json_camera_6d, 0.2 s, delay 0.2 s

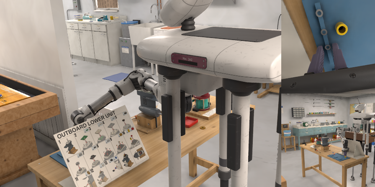R -291 330 1637, 6 94 33, -70 -19 68, 20. Base. Camera 858, -7 -94 -33
{"arm": {"position": [-0.291, 0.330, 1.637], "rotation": [-0.707, 0.278, -0.650, -0.704, -0.194, 0.683], "gripper": 0.020}, "base": [0.000, 0.000, 0.000]}

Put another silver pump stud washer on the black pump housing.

{"arm": {"position": [-0.291, 0.330, 1.637], "rotation": [-0.707, 0.274, -0.652, -0.704, -0.189, 0.684], "gripper": 0.012}, "base": [0.000, 0.000, 0.000]}
